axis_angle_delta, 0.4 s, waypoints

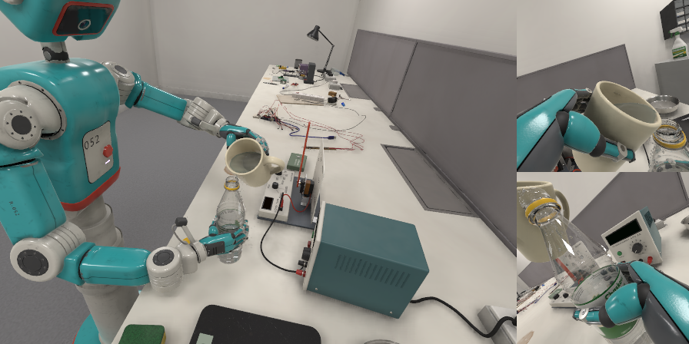R 402 -52 99, 8 100 -2, 100 -8 5, 52, tips 14 0 82, 13 63 82, 3 62 83, -8 63 80, -19 69 67. L 422 1 234, 43 -63 -65, -88 -13 -46, 63, tips 10 9 81, 13 -71 80, 2 -70 83, -8 -69 81, -18 -69 67. Camera 483 -479 493, -6 85 -52, 99 12 8

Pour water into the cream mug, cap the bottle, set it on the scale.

right position: 0.0 0.0 0.0; rotation: 0.64 0.77 0.09 0.1; gripper: 3.7; thumb: 0.1 4.6 -1.4; index: 0.0 -2.7 -0.3; middle: 0.0 -1.8 -0.3; ring: 0.0 -0.6 0.0; little: 0.0 0.0 0.0
left position: -0.1 0.0 0.0; rotation: -0.73 0.56 0.40 1.3; gripper: 5.5; thumb: 0.0 -3.8 -0.3; index: 0.0 2.0 0.2; middle: 0.1 2.0 0.0; ring: 0.1 1.0 0.1; little: 0.0 0.0 0.0
